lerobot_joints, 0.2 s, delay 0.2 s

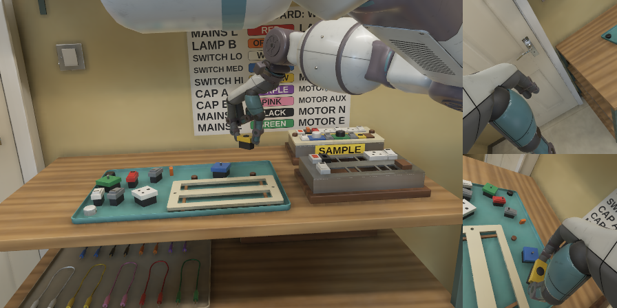R joints 63 50 -54 90 76 -60 -15, 751 -254 137, 0 0 -100, 71 71 -1, 24, tips 22 26 153, 22 87 155, 9 56 79. L joints -3 54 42 123 64 -91 6, 459 575 293, 0 0 -100, -100 0 0, 119, tips 21 14 152, 30 -130 154, 6 -130 154. Torso joints 553. Base. Camera -235 -196 396, 95 -2 -30, -3 -100 -4
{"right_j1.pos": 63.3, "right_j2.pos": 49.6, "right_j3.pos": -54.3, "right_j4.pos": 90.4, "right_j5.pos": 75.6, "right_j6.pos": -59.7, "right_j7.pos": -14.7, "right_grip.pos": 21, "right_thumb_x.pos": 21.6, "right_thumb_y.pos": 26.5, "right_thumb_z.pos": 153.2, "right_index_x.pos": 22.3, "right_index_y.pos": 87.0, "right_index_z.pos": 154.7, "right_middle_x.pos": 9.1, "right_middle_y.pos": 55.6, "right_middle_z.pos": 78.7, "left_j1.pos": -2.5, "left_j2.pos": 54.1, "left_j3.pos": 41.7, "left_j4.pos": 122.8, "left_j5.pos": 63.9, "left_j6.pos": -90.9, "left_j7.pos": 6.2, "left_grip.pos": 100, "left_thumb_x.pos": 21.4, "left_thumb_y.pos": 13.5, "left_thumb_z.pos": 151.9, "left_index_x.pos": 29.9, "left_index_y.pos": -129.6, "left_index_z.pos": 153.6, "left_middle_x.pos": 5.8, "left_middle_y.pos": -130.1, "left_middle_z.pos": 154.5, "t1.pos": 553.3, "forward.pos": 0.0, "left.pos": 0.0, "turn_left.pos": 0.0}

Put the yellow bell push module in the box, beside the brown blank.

{"right_j1.pos": 58.3, "right_j2.pos": 60.8, "right_j3.pos": -51.4, "right_j4.pos": 94.4, "right_j5.pos": 73.3, "right_j6.pos": -55.1, "right_j7.pos": -3.9, "right_grip.pos": 8, "right_thumb_x.pos": 23.2, "right_thumb_y.pos": 43.7, "right_thumb_z.pos": 150.0, "right_index_x.pos": 24.5, "right_index_y.pos": 70.3, "right_index_z.pos": 150.7, "right_middle_x.pos": 9.1, "right_middle_y.pos": 55.1, "right_middle_z.pos": 79.3, "left_j1.pos": -2.4, "left_j2.pos": 54.2, "left_j3.pos": 41.7, "left_j4.pos": 122.8, "left_j5.pos": 63.9, "left_j6.pos": -91.0, "left_j7.pos": 6.3, "left_grip.pos": 100, "left_thumb_x.pos": 21.4, "left_thumb_y.pos": 13.5, "left_thumb_z.pos": 151.9, "left_index_x.pos": 29.9, "left_index_y.pos": -129.6, "left_index_z.pos": 153.6, "left_middle_x.pos": 5.8, "left_middle_y.pos": -130.1, "left_middle_z.pos": 154.5, "t1.pos": 552.7, "forward.pos": 0.0, "left.pos": 0.0, "turn_left.pos": 0.0}
